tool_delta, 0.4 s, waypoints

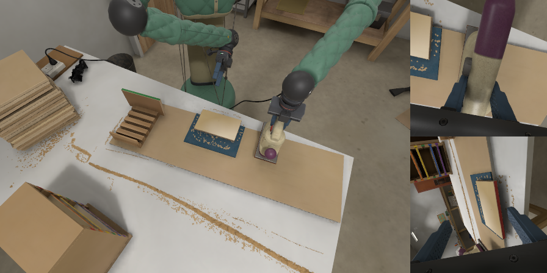R 32 735 725, -31 44 -84, 15 90 41, 90. L 260 680 436, 0 100 0, 94 0 -35, 34. Base. Camera 1669, -3 87 49, 100 3 0

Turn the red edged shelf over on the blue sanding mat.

R432525616515501502500 L500500495500500500490 B500500500
